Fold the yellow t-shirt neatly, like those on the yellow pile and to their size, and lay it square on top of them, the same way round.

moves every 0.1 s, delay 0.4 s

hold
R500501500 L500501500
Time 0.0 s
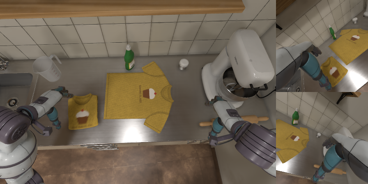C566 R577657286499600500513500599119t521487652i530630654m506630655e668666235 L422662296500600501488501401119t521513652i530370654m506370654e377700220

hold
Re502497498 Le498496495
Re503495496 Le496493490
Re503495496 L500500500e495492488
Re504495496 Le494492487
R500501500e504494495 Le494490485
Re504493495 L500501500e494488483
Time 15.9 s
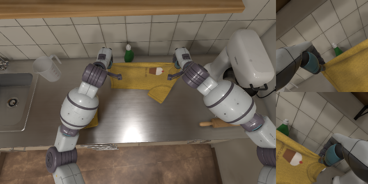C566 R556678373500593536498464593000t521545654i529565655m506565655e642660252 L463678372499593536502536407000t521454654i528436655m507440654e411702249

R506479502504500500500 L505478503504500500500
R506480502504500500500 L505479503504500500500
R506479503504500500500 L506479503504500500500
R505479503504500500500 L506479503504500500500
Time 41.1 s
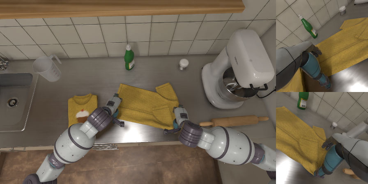C566 R557722301500600497516503599098t522499653i530617655m505618654e662683237 L471724315500600500484500401115t521510653i530374654m505374655e388712218

R486501520500502500500t500511500i500489500m500489500 L505500510499502500500t500490500i500510500m500510500
R486500520500502500500t500511500i500489500m500489500 L505500511500502500500t500489500i500510500m500511500
R486499519501503500500t500511500i500489500m500489500 L504500510500502500500t500489500i500510500m500511500
R488500518501503500500t500503500i500498500m500499500 L504499509499502500500t500489500i500510500m500511500
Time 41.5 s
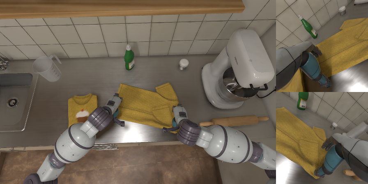C566 R555722304500600497517503598086t522505653i530611655m506611654e658683240 L472724317500600499483499402103t522504653i530381655m506379655e390713220

R489500517500502500500t500512499i500492499m500497499 L503499508499502500500t500490500i500511500m500511500
R489500516500502500500t499499500i500498500m500498500 L504500508500503500500t500490500i500511500m500511500
R490500515501502500500t499501500i500498500m500496500 L503501508500503500500t500491500i500511500m500511500
R491500513501502500500t500507499i500495500m500497500 L503500507t500491500i500511500m500510500
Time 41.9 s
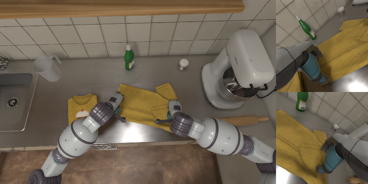C566 R548723312499600497521503598058t522518653i530597655m506598654e650683246 L474724321499600498480498402076t522490653i530394655m506393655e393714224

R492503512t500500501i500501500m500500501 L503502506500501500500t500491500i500505500m500505500
R493507510500501501500t500498500i500501500m500500501 L503506506t500497500i500504500m500505500
R495514508 L502511505t500495499i500505499m500504499
R496517507 L502514504499500500500t500500499i500501500m500502500
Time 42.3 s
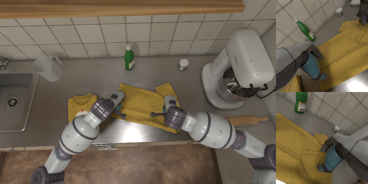C566 R544723319499600497524503597053t521521653i530594654m506595654e644682250 L475724325499600497476497403050t521478653i530409655m506408655e395715227

R496513504501500500500 L501512502t500497500i500500501m500501500
R498507502 L500507501t500493499i500504499m500503499
L500503500t500501501i500500499m500501500
R500501500 Lt500501500i500500499
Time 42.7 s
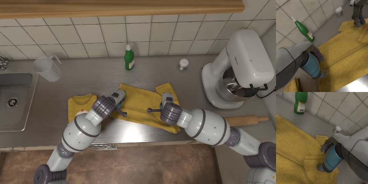C566 R541727323499600496526504597053t521521653i530594654m506595655e640685251 L476727327499600497475497403036t522471653i530416654m506414654e397717227

Li500497501m500498501
Lm500499500
hold
R500502500 L500501500
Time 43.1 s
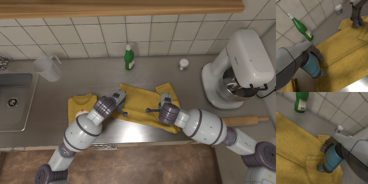C566 R540730324499600497526503597053t521521653i530594654m506595655e640686251 L476730328499600496475496403033t521469653i530416654m506416654e397717227

R500503499 L500503500
R500504499 L500504500
R500504500 L500503500
R500504500 L500503500
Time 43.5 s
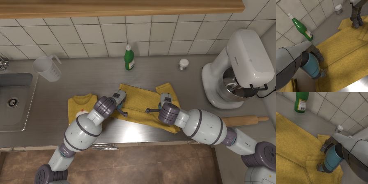C566 R540730324499600497526503597053t521521653i530594654m506595655e640686251 L476730328499600496475496403035t521470653i530414655m506414654e397717227

R500504500 L500504500
R500504500
Lt500499501
Ri500501501
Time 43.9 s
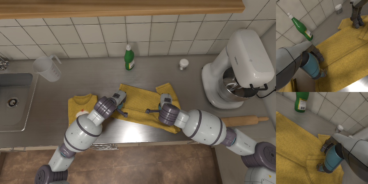C566 R540731324499600498526503597053t521521653i530594654m506595655e640686251 L476731328499600496475496403035t521470653i530414655m506415654e397718227

R500505500 L500504500
Rt501500501
R500504500
Ri500501500
Rm499500499
Lm500499501
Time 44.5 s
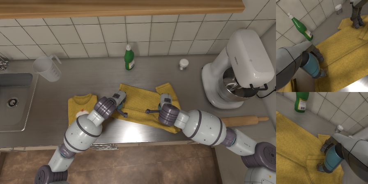C566 R540731324499600498526502597053t521521653i530594655m506595655e640687251 L476731328499600497475497403035t521469654i530415655m506415654e397718227

Ri500501500
hold
R500504501m500500501 Lt500501499
Rt500498500i500503500m501501501 Li500499500
Rt500494499i500507499m501505500 L500504500500500500500t500505499i500495500m501495500
R500504500500500499500t500490499i500512499m501510500 Lt500510500i500491500m501490500
Rt500486499i500515499m500514500 Lt500513500i501487500m501486500
R500504501500500500500t500488500i500513500m500513501 L499504501500500500500t500511500i501488500m500488500
Rt500491500m500510501 Lt500508500i500491500m500491500
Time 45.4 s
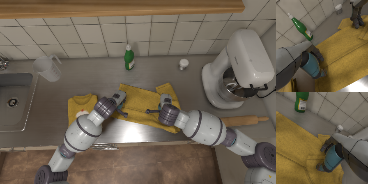C566 R540731324499600498526502597054t521521654i530595655m506595654e640687251 L476731328499600497475497403035t521470653i530414655m506414655e397718226

R500504501 Lt500504500m499495500
Rt500501500i500501500m500504500 L500504501t500498500m499496500
Rt500510500i500493500m500498500 Lt501487499i500506500m499502500
R500505501t501519500i500487501m500494500 Lt502477498i500513499m500507500
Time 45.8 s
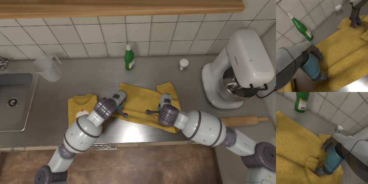C566 R540731324499600499526501597081t521507653i530611654m506607654e640687251 L476731327499600498475498403060t521483653i530403654m507402654e397718226

Rt501526498i500482500m500491500 Lt502470495i500520498m500511499
Rt501518499i500487500m500492500 Lt501478496m500509499
Rt500509499m500493500 Lt500491499i500508499m500507500
Rt500501500i500495500m500494500 L500503501500500500500t499502502i500502500m500504501
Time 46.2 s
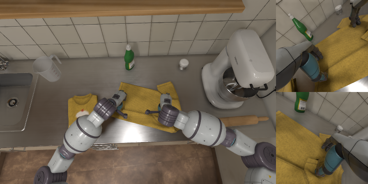C566 R540731324500600499526501597078t521510653i530609654m506609654e640687251 L476731327500600498475498403055t522477652i530403654m506400654e397718226

Rt500498500m500495500 Lt499506502i500500501
Rt500498501 Lt499506502i500499501m500502501
Rt499497501m500498501 Lt499506502
Ri500499500 Lt500505502i500498501
